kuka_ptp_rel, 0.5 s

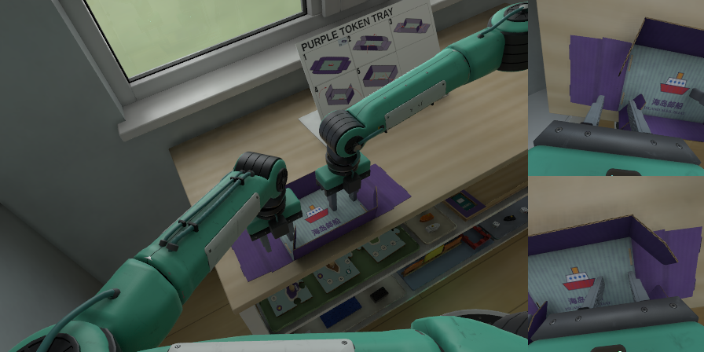R joints 87 -5 -101 82 -92 79 -92, 509 164 14, 0 0 -100, -1 -100 0, 44. L joints 107 67 -121 120 88 -73 50, 476 351 43, 0 0 -100, -2 -100 0, 44. Torso joints 499. Base. Camera 110 440 633, 67 -17 -72, -42 -89 -18

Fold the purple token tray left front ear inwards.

R: PTP_REL {A1 -0.03, A2 -0.07, A3 -0.03, A4 -0.09, A5 -0.01, A6 0.00, A7 -0.01}
R: GRIP(44.2)
L: PTP_REL {A1 4.51, A2 -0.52, A3 0.99, A4 -2.07, A5 4.52, A6 -3.81, A7 -4.83}
L: GRIP(43.7)
